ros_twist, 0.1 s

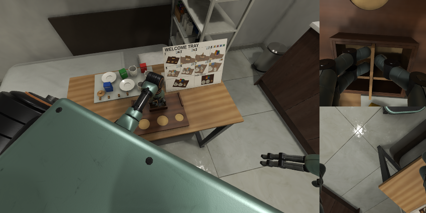R 314 -326 340, 0 0 -100, 0 100 0, 126, tips 0 -75 146, 12 74 147, -12 74 147. L 476 232 64, 3 -3 -100, -62 78 -5, 4, tips 0 11 145, 12 -11 146, -12 -11 146. Base. Camera 110 28 802, 42 22 -88, 46 -89 0

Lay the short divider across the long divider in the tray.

right_twist: {linear: {x: 0.000, y: 0.000, z: 0.000}, angular: {x: 0.00, y: 0.00, z: 0.00}}
right_gripper: {position: 0.126}
right_thumb: {thumb_x: 0.000, thumb_y: 0.000, thumb_z: 0.000}
right_index: {index_x: 0.000, index_y: 0.000, index_z: 0.000}
right_middle: {middle_x: 0.000, middle_y: 0.000, middle_z: 0.000}
left_twist: {linear: {x: 0.002, y: 0.007, z: 0.085}, angular: {x: 0.00, y: 0.01, z: 0.04}}
left_gripper: {position: 0.029}
left_thumb: {thumb_x: 0.000, thumb_y: 0.089, thumb_z: 0.000}
left_index: {index_x: 0.000, index_y: -0.083, index_z: -0.001}
left_middle: {middle_x: 0.000, middle_y: -0.083, middle_z: -0.001}
cmd_vel: {linear: {x: 0.000, y: 0.000}, angular: {z: 0.00}}
